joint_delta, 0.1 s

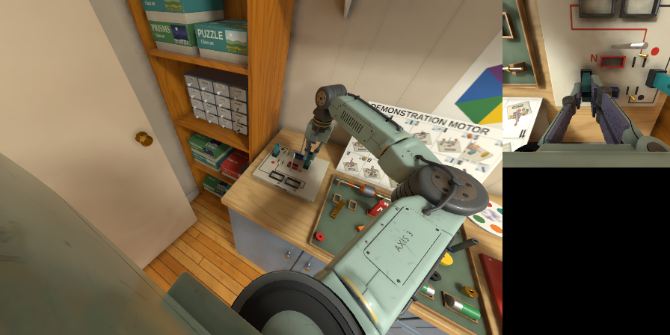R joints 31 98 -86 81 97 -95 51, 804 102 88, 0 0 -100, 0 100 0, 13. Torso joints 610. Base. Camera 225 42 560, 59 36 -72, 52 -85 0

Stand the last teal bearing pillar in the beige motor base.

R501496498502496503501493 B500500500
